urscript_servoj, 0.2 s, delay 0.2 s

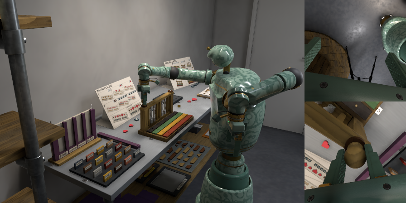R joints 104 11 -77 65 -140 130 168, 580 -64 228, 1 0 -100, -33 94 0, 32. L joints 53 147 -56 117 152 -92 5, 175 564 275, 0 1 -100, 0 -100 -1, 110. Torso joints 282. Base. Camera 484 1562 839, 2 -94 -35, -100 -3 0
servoj([1.8106, 0.1959, -1.3501, 1.1416, -2.4382, 2.2711, 2.9254]) # right
rq_move(182) # right
servoj([0.9333, 2.5644, -0.9791, 2.0454, 2.6588, -1.6004, 0.0897]) # left
rq_move(0) # left
set_torso([0.282])
set_base([0.000, 0.000, 0.0000])

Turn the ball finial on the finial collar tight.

servoj([1.8129, 0.1976, -1.3570, 1.1441, -2.4268, 2.2628, 2.8804]) # right
rq_move(147) # right
